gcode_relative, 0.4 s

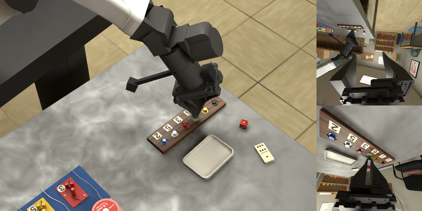R 534 -32 35, 44 24 -87, -48 87 0, 8. L 295 206 169, 86 -33 -39, 26 94 -22, 75. Camera 956 -634 952, -42 47 -78, 76 65 -1

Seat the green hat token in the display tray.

T1 G91 G1 X0.3 Y-0.3 Z-7.8 A0.0 B-0.3 C-0.1 S3.8
